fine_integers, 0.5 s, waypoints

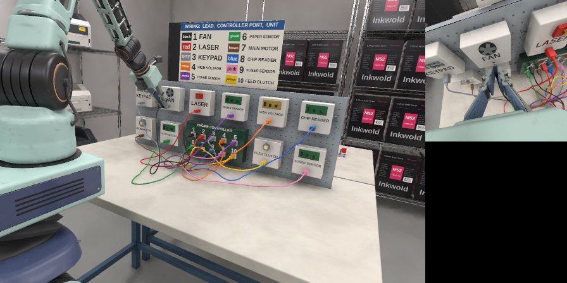R 640 191 232, 71 2 -71, 2 -100 0, 11. Base. Camera -257 -544 369, 85 46 -24, 49 -87 7
63951,19089,23189,-28936,-276,-11960,1078,0,0,0

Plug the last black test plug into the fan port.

65295,19174,23120,-28938,-263,-11970,18,-9,0,0
